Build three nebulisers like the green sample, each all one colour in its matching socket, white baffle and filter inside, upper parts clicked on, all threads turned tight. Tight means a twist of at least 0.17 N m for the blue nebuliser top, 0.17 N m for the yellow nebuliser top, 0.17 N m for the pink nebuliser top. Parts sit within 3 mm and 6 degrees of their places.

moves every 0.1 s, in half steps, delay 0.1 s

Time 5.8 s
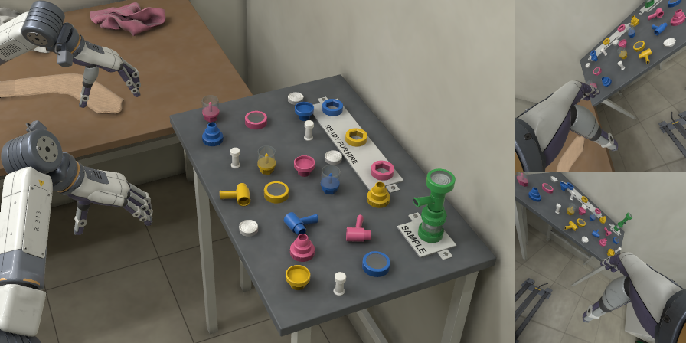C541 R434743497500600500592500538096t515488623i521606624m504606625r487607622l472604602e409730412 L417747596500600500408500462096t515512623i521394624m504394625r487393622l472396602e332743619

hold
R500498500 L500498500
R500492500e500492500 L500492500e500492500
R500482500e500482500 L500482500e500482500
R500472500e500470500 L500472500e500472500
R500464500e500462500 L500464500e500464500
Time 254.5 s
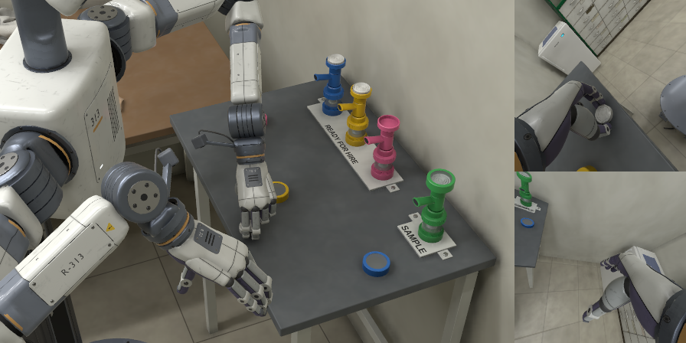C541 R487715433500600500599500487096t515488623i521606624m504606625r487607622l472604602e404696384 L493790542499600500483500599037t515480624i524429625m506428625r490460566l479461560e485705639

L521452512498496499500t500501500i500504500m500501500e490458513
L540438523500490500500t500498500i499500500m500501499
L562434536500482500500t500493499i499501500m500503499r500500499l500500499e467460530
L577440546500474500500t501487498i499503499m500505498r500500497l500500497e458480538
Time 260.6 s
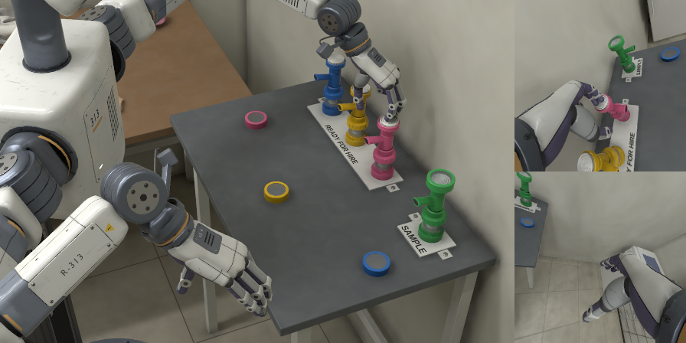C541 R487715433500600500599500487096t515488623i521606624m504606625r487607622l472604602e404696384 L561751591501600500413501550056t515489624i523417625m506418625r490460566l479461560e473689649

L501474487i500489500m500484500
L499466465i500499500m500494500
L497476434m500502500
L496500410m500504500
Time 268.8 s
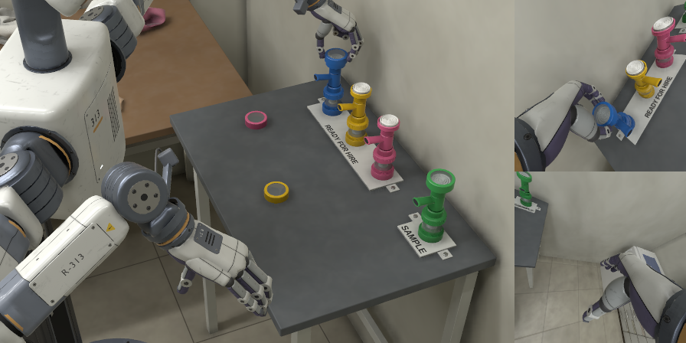C541 R487715433500600500599500487096t515488623i521606624m504606625r487607622l472604602e404697384 L544752647500600501400500509048t515486624i524423625m506423625r490458556l478459551e439700665

hold
hold
Li498508500m501508498r500499499l500499499
Lt500488499i499506500m501506499l500499500
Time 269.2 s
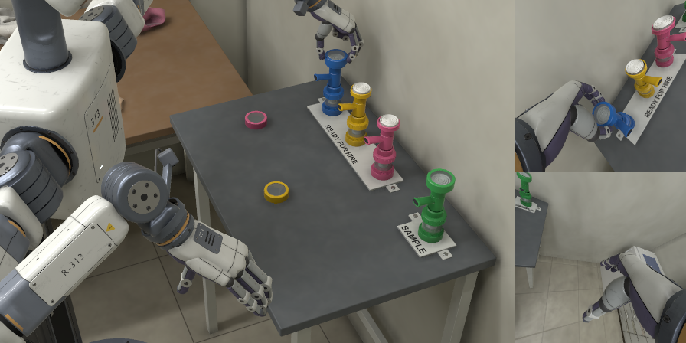C541 R487715433500600500599500487096t515488623i521606624m504606625r487607622l472604602e404697384 L544753647500600501400500509048t515486624i524423625m506423625r490458556l478459551e439700665

Lt500496500i500502500m500502500r499500500l501500500
L500502500t500501500i501499499m499499500r500501501l500501501
Lt500503500i500497499m499497500
L500500500t500505500i500495500m499495500
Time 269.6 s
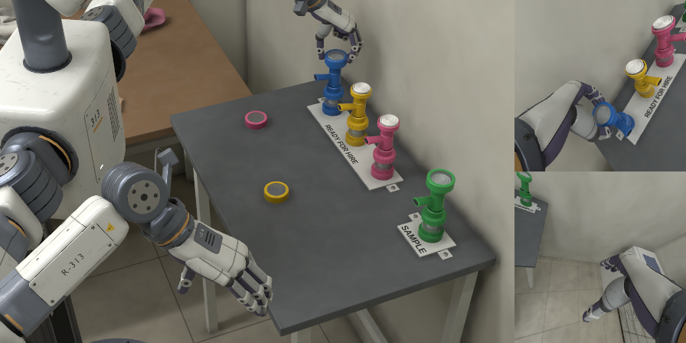C541 R487715433500600500599500487096t515488623i521606624m504606625r487607622l472604602e404697384 L544753647500600501400500509051t515488625i524422625m506422626r490458556l478459551e439700665

L500492500i500494501m500494500r500501502l500500502
L497482501t500502500r500501506l501501503
L497478501
L499478502498500499500t500499500i499499500l501502504
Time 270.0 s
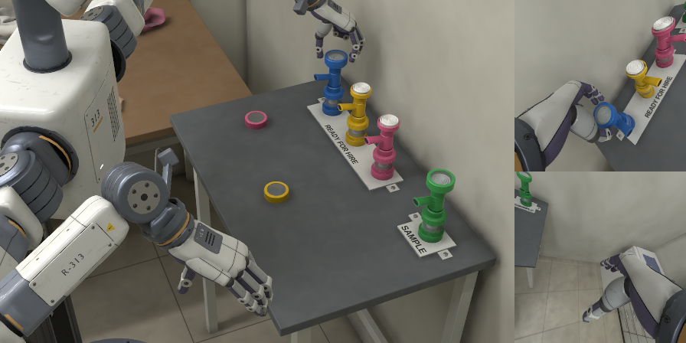C541 R487715433500600500599500487096t515488623i521606624m504606625r487607622l472604602e404697384 L543751647500600501400500509061t515492625i524416626m506416626r490460560l478460554e439700665

L499486502r500500502
L499494502r500500502l501501503
Lr500500502l500500502
Lr500500502
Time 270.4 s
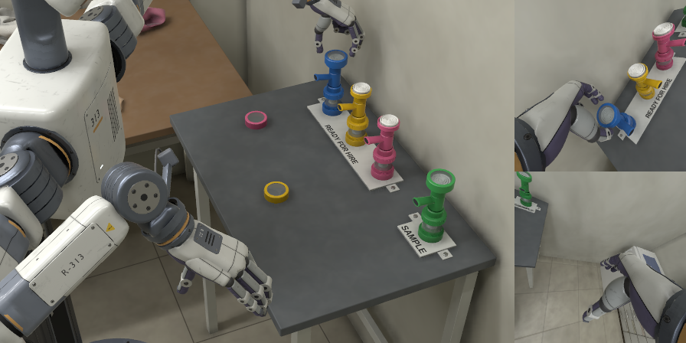C541 R487715433500600500599500487096t515488623i521606624m504606625r487607622l472604602e404697384 L543748647500600500400500509061t515491625i523415626m506415626r490460564l479461558e438700665

Lr500500502l500500501
Lt500489500i500511500m500512500l500500501
hold
Lt500489500i500511500m500512500
Lt500492500i500507500
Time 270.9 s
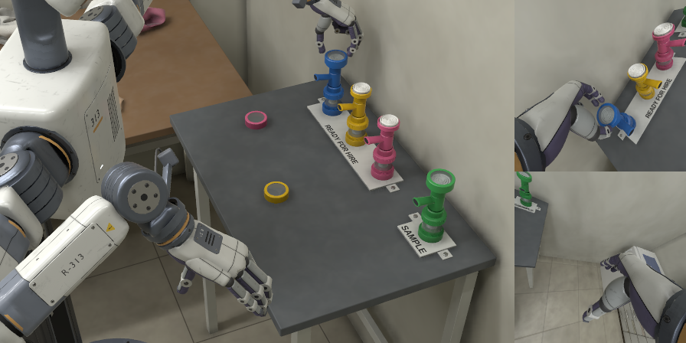C541 R487715433500600500599500487096t515488623i521606624m504606625r487607622l472604602e404697384 L543748647500600500400500509042t515482625i523425626m506426626r490460566l478461559e438700665

Lt500497500i500505500m500504500
Lt500496500
Lt500496499i500504499m500504499
Lt500498500i500501500m500501500
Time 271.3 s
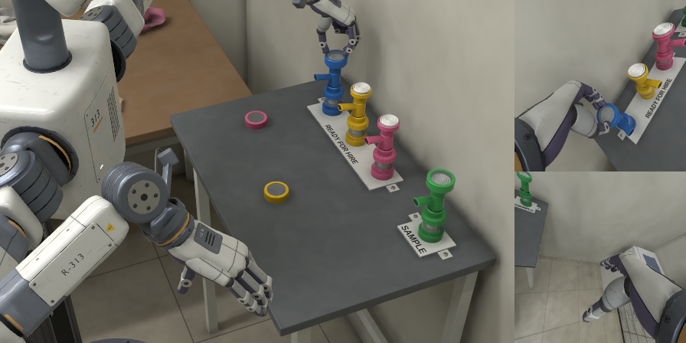C541 R487715433500600500599500487096t515488623i521606624m504606625r487607622l472604602e404697384 L543748647500600500400500509031t515477625i523431626m506430626r490460566l478461559e438700665

L500502500
L500508500t500501500
L500512500
L500512500
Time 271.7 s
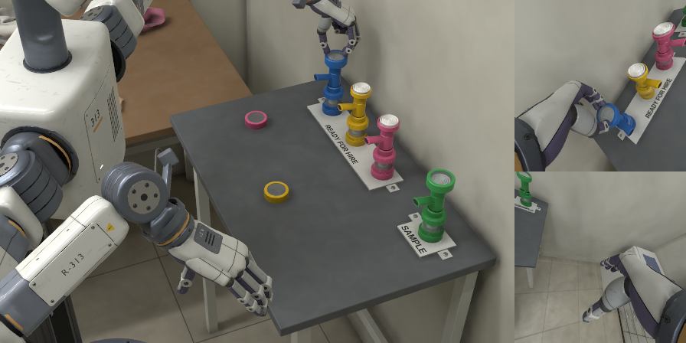C541 R487715433500600500599500487096t515488623i521606624m504606625r487607622l472604602e404697384 L543749647500600500400500509028t515475625i524432626m506432626r490460566l478461559e438700665

L500514500
L500518500
L499522502i500499499m501499500
L501528503
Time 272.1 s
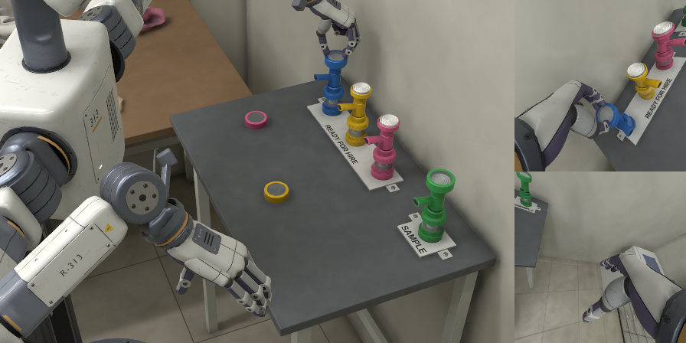C541 R487715433500600500599500487096t515488623i521606624m504606625r487607622l472604602e404696385 L543750646501600500400501509029t515476624i523432626m506432625r490460566l478461559e438700665

L501532503t501499500
L498536503i501498500
L500540504
L500542504t501492499i500500501m500501500r500500499l501499499
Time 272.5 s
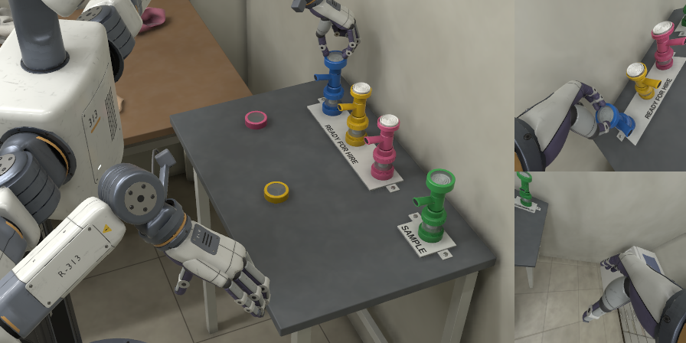C541 R487715433500600500599500487096t515488623i521606624m504606625r487607622l472604602e404696385 L543750646501600500400501509029t514477624i523433624m506433624r490460566l478461559e439700665

L501548505t502487498i499504500m500504499r500500497l501500497
L501552505t502484497i499505499m500505499
L500558507r500500497l501500497
L510510506499500502500r500500497l501500497
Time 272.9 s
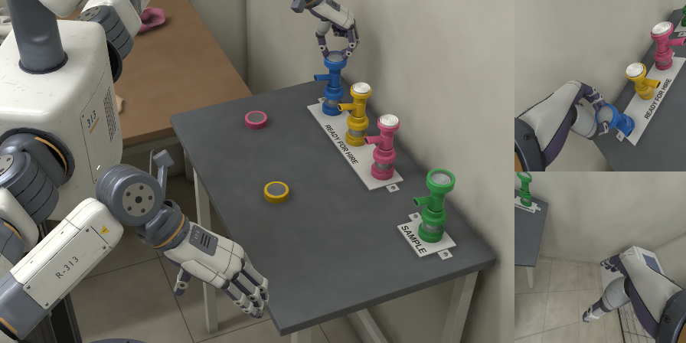C541 R486715432501600501599499487096t515488623i521606624m504606625r487607622l472604602e404696384 L543750646501600500400501509027t513476624i523432625m506436624r490460564l479461557e439700665

Li500504500
Li500503500r500500497l500500498
Li500502500r500500497l500500498
R498500499 Ll500499498
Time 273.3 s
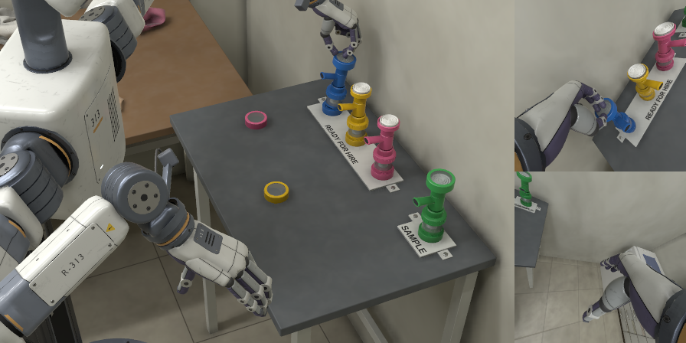C541 R488715433500600500599500487096t515488623i521606624m504606625r487607622l472604602e405697385 L545750647500600499400500510009t516461620i523437624m506437623r491460560l479461554e440700665

L499512502r499499498
Lt499515504i501494501m500494502r499500503l500500503
L502498504t499520505i501493502r500500508l500501507
L501482503t499521505
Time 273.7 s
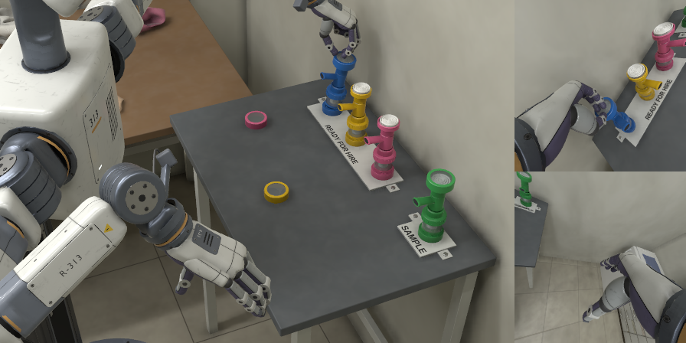C541 R487715433500600500599500487096t515488623i521606624m504606625r487607622l472604602e404697384 L544750646501600499400501510014t516464621i523435624m506434624r490460560l479461554e439700665

L499466502t499515502r500499504l500499503
L500454500t500502500r500500501l500500501
L498464499t500496499l500500501
Lt500494499
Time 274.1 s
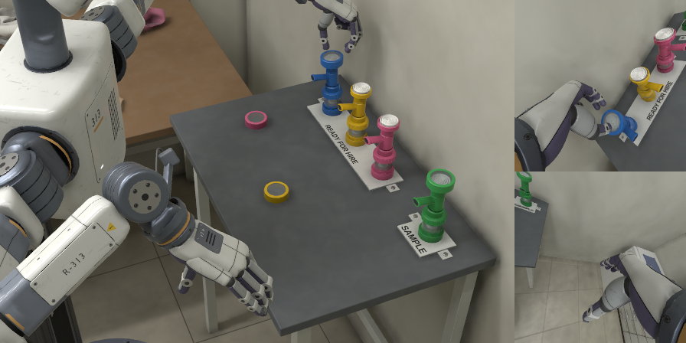C541 R487715433500600500599500487096t515488623i521606624m504606625r487607622l472604602e405697384 L544743647501600499400501509034t515481625i524431626m506432625r490460566l479461559e439700665

Lt500496500
hold
hold
L500488500t500508500i500492500m500491500
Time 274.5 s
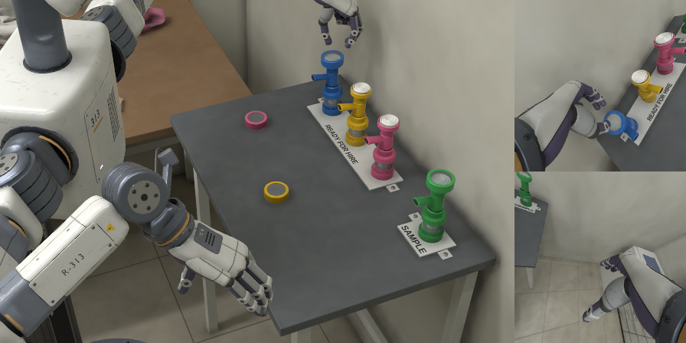C541 R488715433500600500599500487096t515488623i521606624m504606625r487607622l472604602e404697384 L544742647501600499400501509029t515476624i524431626m506432625r490460566l479461560e439700665

L499476495t500520500i500480500m500479500
L489474475500502500500t500521500i500479500m500478500
L478484450500506500500
L465508429500514500500i500494499
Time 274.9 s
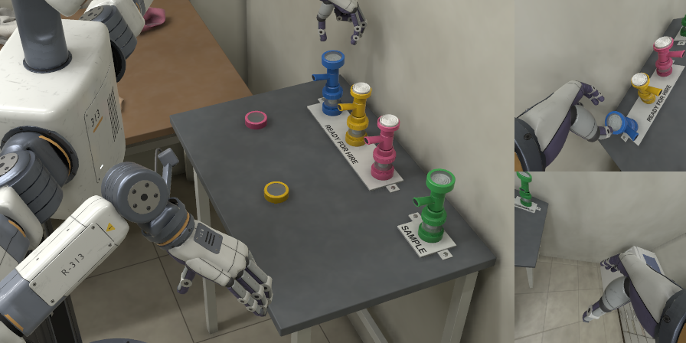C541 R488715433500600500599500487096t515488623i521606624m504606625r487607622l472604602e404697385 L543739644501600499401501510068t515494625i524411626m507411625r490460566l479461560e438700665

L457532413500522500500m500499500
L454550407500528500500
L455554405500530500500
L457554406500530500500
